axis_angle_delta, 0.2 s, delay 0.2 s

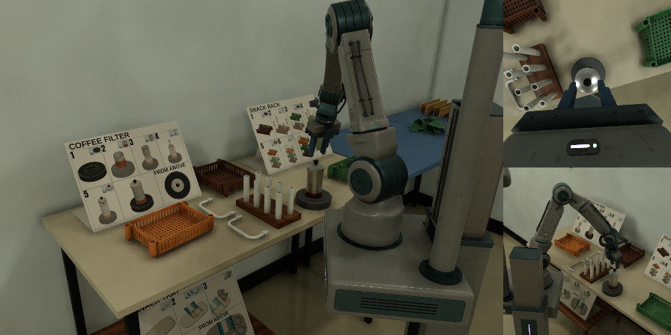R 195 -434 981, 14 -19 -97, -81 -58 0, 40. Base. Camera 239 986 1494, 12 -92 -38, -99 -14 1

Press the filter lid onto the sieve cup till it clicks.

position: -2.8 6.3 3.3; rotation: 0.97 0.21 0.12 0.1
base: 0.0 0.0 0.0
